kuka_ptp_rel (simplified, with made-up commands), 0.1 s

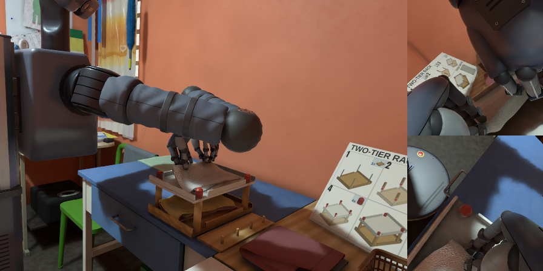R joints 72 58 -71 131 89 -88 -19, 357 -202 163, 0 -43 -90, 0 90 -43, 0, tips 14 36 125, 22 51 125, 4 51 127, -13 49 123, -28 50 110. L joints 75 12 -87 86 104 -31 -33, 479 -192 167, 0 -42 -91, 0 91 -42, 0, tips 15 -35 124, 22 -49 125, 4 -46 125, -13 -47 122, -28 -49 109. Torso joints 671. Base. Camera -246 -874 432, 70 69 -18, 71 -70 7

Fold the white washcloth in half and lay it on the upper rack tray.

R: PTP_REL {A1 -0.38, A2 -0.67, A3 -0.43, A4 -0.05, A5 -0.83, A6 0.28, A7 0.53}
L: PTP_REL {A1 -0.52, A2 0.74, A3 0.05, A4 0.55, A5 -0.08, A6 0.03, A7 -0.45}
SET_torso({t1 -1.3})
